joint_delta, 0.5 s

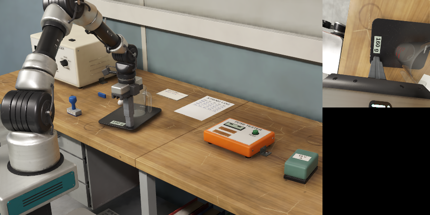R joints -30 45 -16 92 16 44 88, 532 179 910, 0 0 -100, 98 18 0, 0. Torso joints 250. Camera -663 -1209 1747, 64 66 -39, 70 -71 -4

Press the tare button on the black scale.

R469467493483514546562500
